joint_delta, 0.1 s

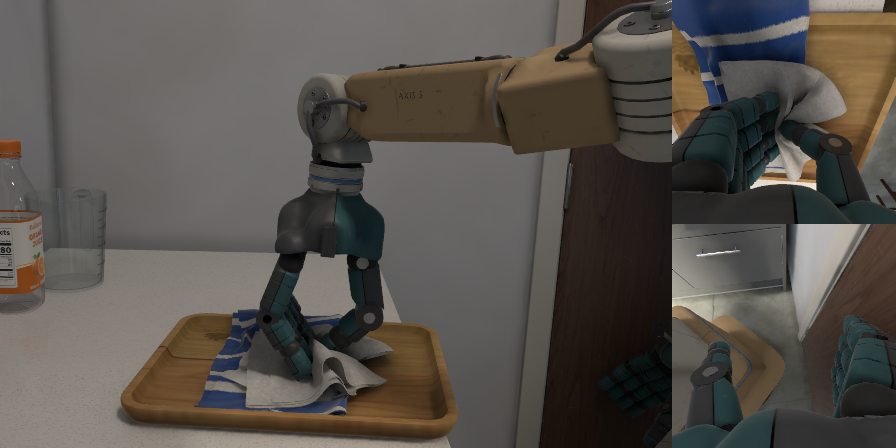R joints -23 8 64 80 -34 -15, 230 -226 621, 51 41 -75, 61 -80 -3, 156, tips 0 -96 181, 43 93 184, 14 93 184, -14 93 184, -43 93 184. L joints -9 64 99 60 -83 47, 348 570 948, 5 4 -100, -75 -65 -6, 0, tips 0 7 176, 43 -17 182, 14 -17 182, -14 -17 182, -43 -16 182. Torso joints 672. Camera -154 1108 1245, 65 -73 -21, -74 -67 3

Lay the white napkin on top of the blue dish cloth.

R500500500499500501500 L506496489496502492500t500497499i500503500m500503500r500504500l500504499
